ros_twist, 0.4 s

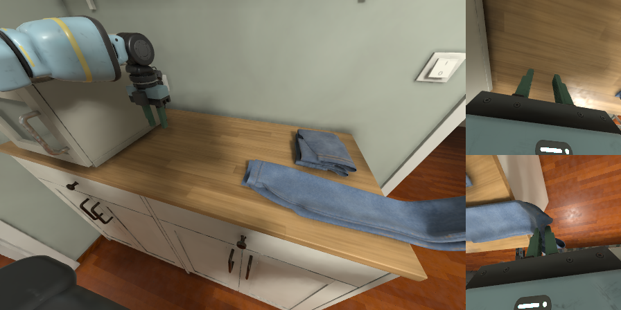R 517 -405 986, 1 15 -99, -5 -99 -16, 8. L 607 405 999, -1 1 -100, -1 -100 -1, 39. Base. Camera 220 24 1246, 75 22 -63, 29 -96 0

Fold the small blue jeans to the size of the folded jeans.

right_twist: {linear: {x: 0.002, y: 0.085, z: 0.038}, angular: {x: -0.36, y: 0.00, z: 0.02}}
right_gripper: {position: 0.006}
left_twist: {linear: {x: 0.000, y: 0.000, z: 0.000}, angular: {x: 0.00, y: 0.00, z: 0.00}}
left_gripper: {position: 0.039}
cmd_vel: {linear: {x: 0.000, y: 0.000}, angular: {z: 0.000}}
